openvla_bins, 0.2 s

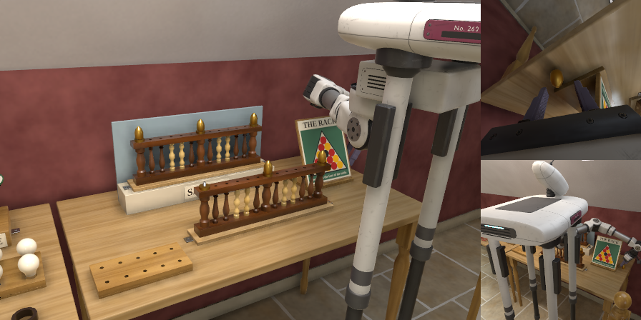R 440 -1 1637, -42 87 25, 17 35 -92, 51. Base. Camera 635, 3 -93 -36

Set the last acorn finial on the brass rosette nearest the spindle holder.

127 137 134 128 128 128 117 128 128 128
